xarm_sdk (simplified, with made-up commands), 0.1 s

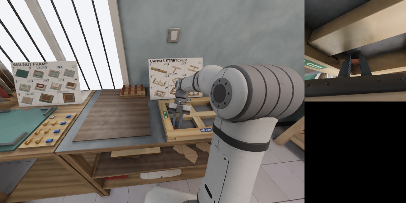R 397 102 19, -57 5 -82, -8 -100 0, 19. Base. Camera 9 166 461, 79 15 -60, 18 -98 0
arm.set_servo_cartesian([396.8, 101.7, 19.4, -180.0, 35.1, -4.5])
arm.set_gripper_position(144)
base.move(0.0, 0.0, 0.0)

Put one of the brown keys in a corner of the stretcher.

arm.set_servo_cartesian([395.3, 102.3, 19.3, -180.0, 35.2, -4.5])
arm.set_gripper_position(134)
